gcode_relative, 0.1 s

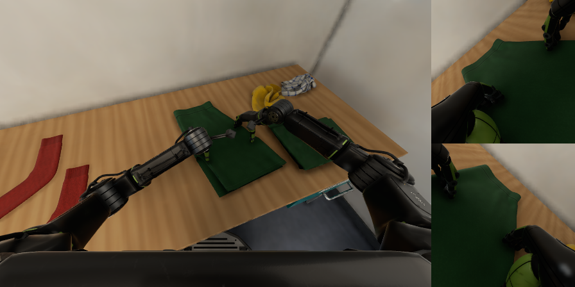R 559 -127 823, -4 6 -100, 82 57 0, 90, tips 15 -5 124, 21 99 125, 3 99 125, -12 100 122, -28 98 105. L 476 43 821, 0 -7 -100, -97 -22 1, 90, tips 15 6 125, 21 -99 126, 4 -99 125, -13 -100 122, -28 -98 106. Base. Head 0 54. Camera 96 -1 1388, 58 0 -81, 0 -100 0

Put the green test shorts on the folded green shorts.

T1 G91 G1 X0.0 Y0.2 Z-1.4 A0.0 B0.0 C0.0 S89.4
T2 G91 G1 X-0.1 Y0.2 Z-1.2 A0.0 B0.0 C0.0 S89.5
